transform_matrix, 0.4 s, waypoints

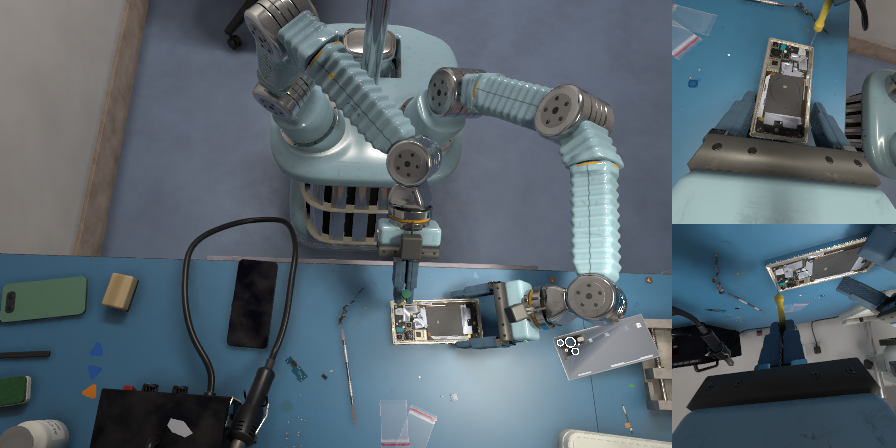R 575 40 100, 79 -1 -61, 1 100 0, 8. L 601 156 23, 4 -74 -67, -100 -6 0, 77. Camera 754 -77 930, -34 0 -94, -3 100 1
right matrix: -0.611 0.009 0.792 0.575 0.006 1.000 -0.006 0.040 -0.792 0.001 -0.611 0.100; gripper: 0.008
left matrix: 0.039 -0.998 0.043 0.601 -0.667 -0.058 -0.743 0.156 0.744 0.000 -0.668 0.023; gripper: 0.077

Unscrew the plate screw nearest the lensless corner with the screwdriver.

right matrix: -0.539 0.430 0.724 0.575 0.251 0.903 -0.349 0.043 -0.804 -0.007 -0.595 0.101; gripper: 0.000
left matrix: 0.039 -0.998 0.043 0.601 -0.665 -0.058 -0.744 0.157 0.745 0.001 -0.667 0.023; gripper: 0.067
